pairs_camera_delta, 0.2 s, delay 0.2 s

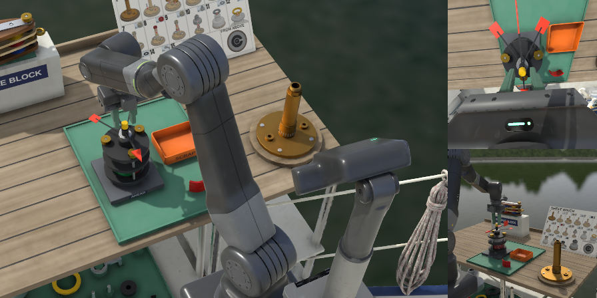R -243 -70 1827, -6 65 76, 89 -31 34, 32. Base. Camera 1580, 6 -65 -76

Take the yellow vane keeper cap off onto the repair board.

position x=+0 y=+5 z=+6 rotation rx=+0.3 ry=-0.1 rz=+0.1 | base forward=+0 left=+0 turn_left=+0.0
